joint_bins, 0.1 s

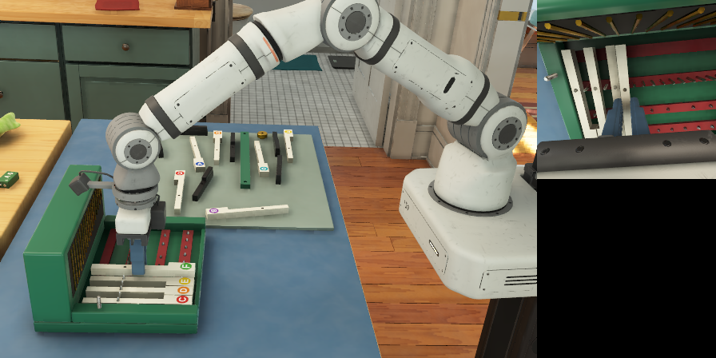R joints -14 52 72 0 56 20, 708 162 942, 0 0 -100, -10 -99 0, 11. Torso joints 551. Camera 647 1046 1571, -15 -87 -47, -99 14 5

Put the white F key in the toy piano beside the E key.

128 129 128 128 127 128 0 128
